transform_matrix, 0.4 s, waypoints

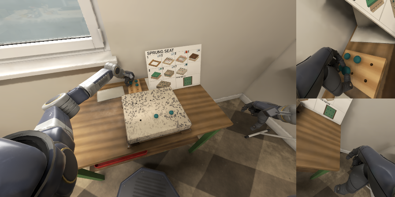R 448 -392 165, 0 0 -100, 100 7 0, 54, tips 15 0 124, 15 94 125, 6 44 75, -10 41 66, -21 39 59. L 692 267 50, 5 -1 -100, -97 25 -5, 10, tips 17 -29 107, 18 -64 108, 7 -44 65, -10 -40 58, -21 -40 52. Base. Head 11 50. Camera 109 15 611, 63 13 -77, 19 -98 0
right matrix: -0.070 0.998 -0.001 0.448 0.998 0.070 0.005 -0.392 0.005 -0.001 -1.000 0.165; gripper: 0.054; thumb: 0.015 0.000 0.124; index: 0.015 0.094 0.125; middle: 0.006 0.044 0.075; ring: -0.010 0.041 0.066; little: -0.021 0.039 0.059
left matrix: -0.251 -0.967 0.051 0.692 -0.968 0.251 -0.007 0.267 -0.006 -0.051 -0.999 0.050; gripper: 0.010; thumb: 0.017 -0.029 0.107; index: 0.018 -0.064 0.108; middle: 0.007 -0.044 0.065; ring: -0.010 -0.040 0.058; little: -0.021 -0.040 0.052
base: 0.000 0.000 0.000
head: 0.196 0.870

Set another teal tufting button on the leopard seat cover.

right matrix: -0.073 0.997 -0.002 0.447 0.997 0.073 0.005 -0.392 0.005 -0.001 -1.000 0.165; index: 0.015 0.095 0.125; ring: -0.010 0.040 0.065; little: -0.021 0.039 0.058
left matrix: -0.241 -0.969 0.043 0.658 -0.970 0.241 -0.008 0.250 -0.002 -0.044 -0.999 0.085; gripper: 0.000; thumb: 0.017 -0.034 0.105; index: 0.018 -0.057 0.105; middle: 0.007 -0.044 0.064; ring: -0.010 -0.042 0.056
